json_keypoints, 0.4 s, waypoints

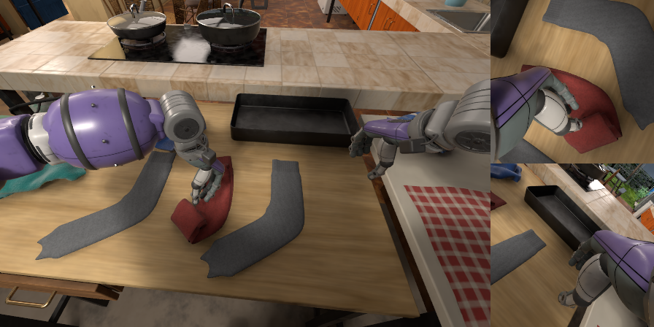R 479 -259 952, 0 0 -100, 98 19 0, 50, tips 15 15 124, 21 79 125, 4 80 125, -13 80 122. L 448 106 861, -41 33 -85, -65 55 53, 17, tips 15 -31 125, 21 -62 126, 4 -62 126, -13 -63 121. Base. Head 0 49. Camera 167 0 1305, 66 0 -75, 0 -100 0
{"right": {"points": [479.1, -259.0, 1072.4, 444.8, -265.5, 952.4, 513.4, -252.4, 952.4], "thumb": [15.1, 14.6, 124.0], "index": [20.8, 79.0, 125.3], "middle": [3.9, 79.7, 125.0], "ring": [-12.6, 80.3, 121.8]}, "left": {"points": [497.2, 66.3, 962.4, 435.8, 116.0, 870.2, 459.5, 96.1, 850.9], "thumb": [14.9, -30.9, 124.6], "index": [21.1, -62.4, 125.6], "middle": [4.0, -62.5, 125.6], "ring": [-12.8, -62.6, 121.3]}, "base": [0.0, 0.0, 0.000], "head": [0.001, 0.850]}

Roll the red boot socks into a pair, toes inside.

{"right": {"points": [479.1, -259.0, 1072.3, 444.9, -265.6, 952.3, 513.3, -252.6, 952.3], "thumb": [15.3, 14.2, 123.9], "index": [20.8, 79.2, 125.3], "middle": [3.8, 79.6, 124.9], "ring": [-12.7, 80.8, 121.7]}, "left": {"points": [448.3, 105.5, 988.5, 424.3, 126.7, 871.4, 450.6, 101.5, 867.2], "thumb": [14.9, -31.0, 124.7], "index": [21.0, -62.1, 125.5], "middle": [4.1, -62.6, 125.6], "ring": [-12.9, -62.8, 121.3]}}
